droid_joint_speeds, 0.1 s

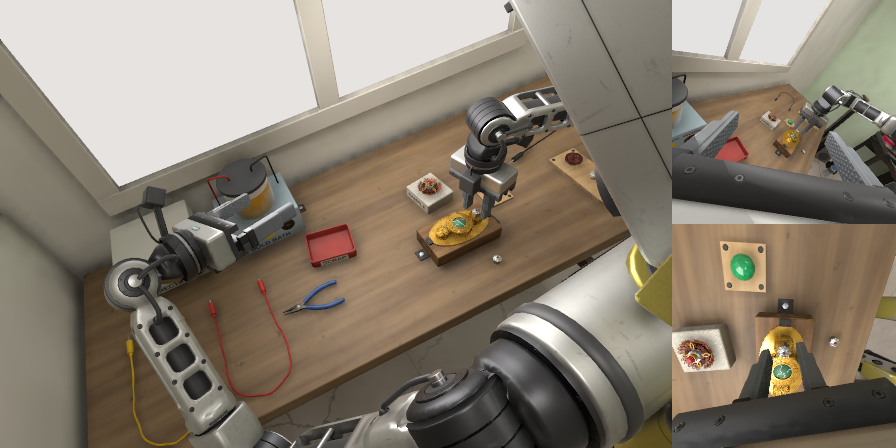R joints 74 37 -81 111 -102 93 152, 395 -117 77, 0 0 -100, -98 -19 0, 31. L joints 27 43 11 98 -67 87 -27, 457 262 288, 30 -93 -21, -87 -36 34, 110. Torso joints 386. Base. Camera 4 308 737, 61 -20 -77, -49 -86 -16

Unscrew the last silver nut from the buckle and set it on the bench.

[-0.03, -0.01, -0.02, -0.03, -0.03, -0.03, 0.02, 0.72, 0.00, 0.00, 0.00, 0.00, 0.00, 0.00, 0.00, 0.00, 0.000, 0.000, 0.000, 0.00]
